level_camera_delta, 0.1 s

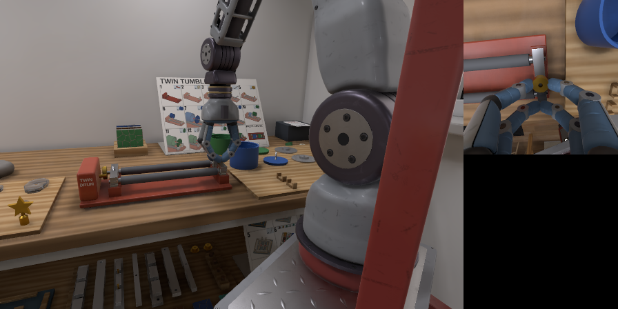R -25 212 694, 2 100 -7, 96 0 29, 18, tips 18 -17 147, 18 17 146, -18 4 143, -18 -7 143. Base. Camera 290, 1 28 96, 100 -3 0

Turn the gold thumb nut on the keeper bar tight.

R499500500499509499485t500514494i500483493m500494498r500506497
